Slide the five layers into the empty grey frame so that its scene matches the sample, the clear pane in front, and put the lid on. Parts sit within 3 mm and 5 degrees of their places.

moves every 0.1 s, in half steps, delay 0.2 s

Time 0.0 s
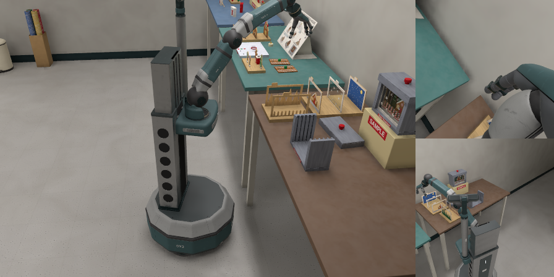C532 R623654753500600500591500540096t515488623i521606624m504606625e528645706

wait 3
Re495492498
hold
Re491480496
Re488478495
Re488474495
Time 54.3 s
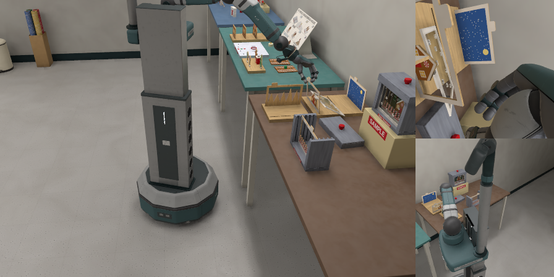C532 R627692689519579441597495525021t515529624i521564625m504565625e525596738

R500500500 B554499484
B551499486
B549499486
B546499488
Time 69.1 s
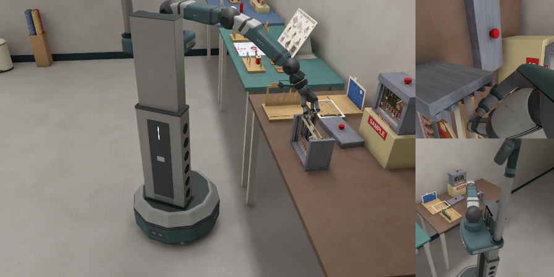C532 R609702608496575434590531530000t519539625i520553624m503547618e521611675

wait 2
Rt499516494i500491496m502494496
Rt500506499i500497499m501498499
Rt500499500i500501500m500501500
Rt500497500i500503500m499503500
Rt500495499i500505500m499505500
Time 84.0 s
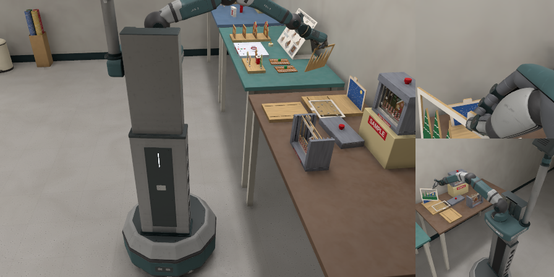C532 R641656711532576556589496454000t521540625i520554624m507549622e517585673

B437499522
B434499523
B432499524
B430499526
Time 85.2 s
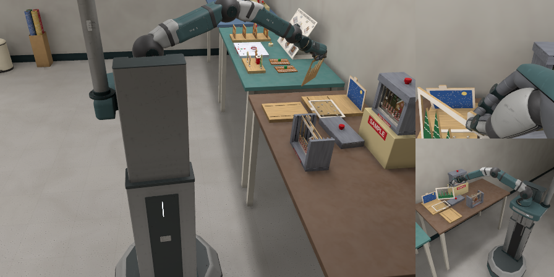C532 R626656668519576562597496475000t521540625i520554624m507549622e515585602

B420498530
B419498530
B420498530
B420498531
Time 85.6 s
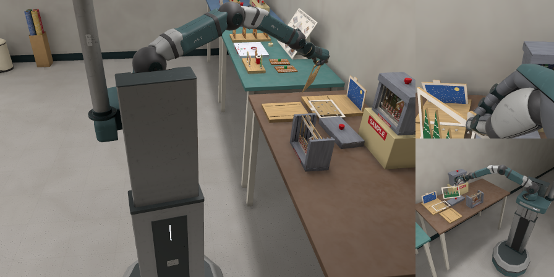C532 R623656652513576563599496484000t521540625i520554624m507549622e518585576

B422498530
B422498530
B422498530
B423498529
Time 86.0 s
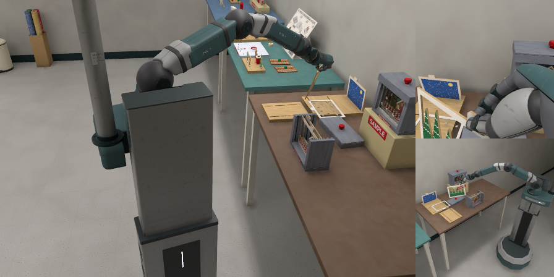C532 R622656633507576564600496494000t521540625i520554624m507549622e524585550

B425498528
B427498528
B428498527
B429498526
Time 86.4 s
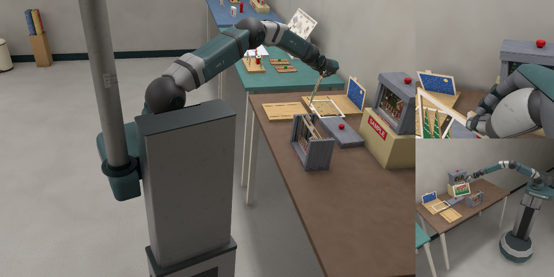C532 R622656618502576565600497501000t521540625i520554624m507549622e531585526

B431498525
B433498525
B436498524
B438498523
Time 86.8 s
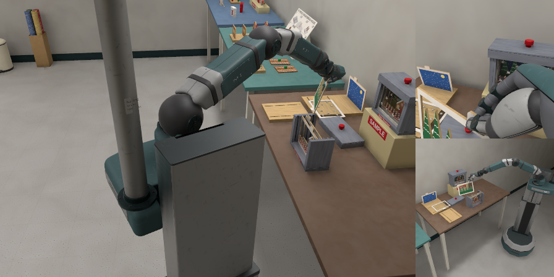C532 R623656603497576565600497509000t521540625i520554624m507549622e539585504

B441498521
B443499519
B446499518
R502500498 B449499519
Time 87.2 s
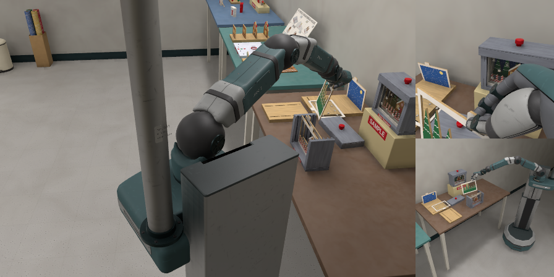C532 R625656590493576564599497516000t521540625i520554624m507549622e548585486

R498500500 B453499519
R498500502 B455499516
B459499515
B462499513
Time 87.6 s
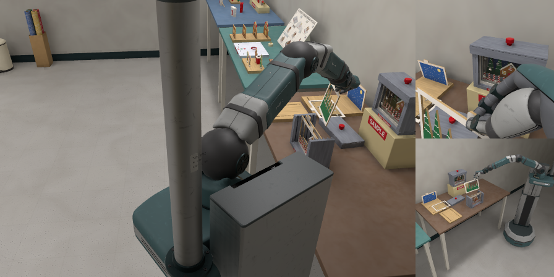C532 R627656580489576564598497521000t521540625i520554624m507549622e556585472

B466499512
B469499510
B473499508
B476499506
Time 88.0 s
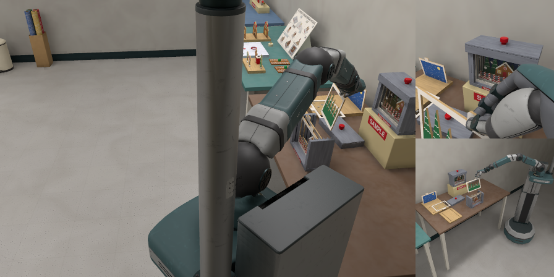C532 R629656572486576563597497525000t521540625i520554624m507549622e562585462

B480500505
B484500504
R500498500 B489500503
B492500504
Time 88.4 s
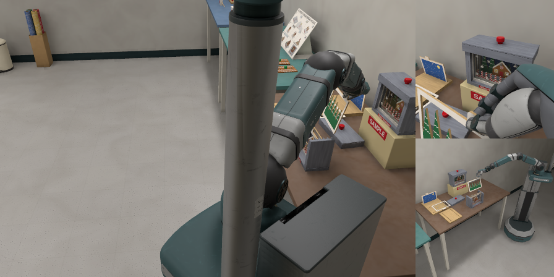C532 R632656567485576563596497527000t521540625i520554624m507549622e567585456

hold
hold
hold
R498500502 B500500500
